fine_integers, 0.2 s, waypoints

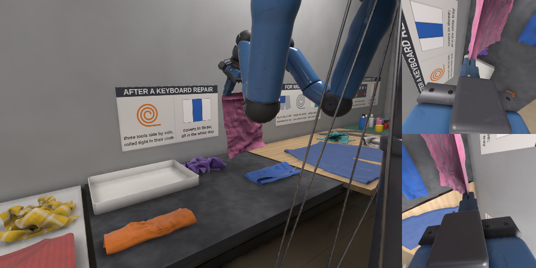R 508 -180 378, 56 1 -83, 83 0 56, 2. L 508 26 379, 56 -1 -83, -83 0 -56, 2. Base. Camera -250 604 388, 85 -49 -20, -51 -86 -4
50845,-18008,37801,18817,18893,5832,241,50779,2564,37883,-18840,18909,-5810,239,0,0,0

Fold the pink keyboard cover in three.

50259,-14987,38143,18596,18584,6006,315,50152,6219,38140,-18658,18509,-5846,315,-2,-6,-1
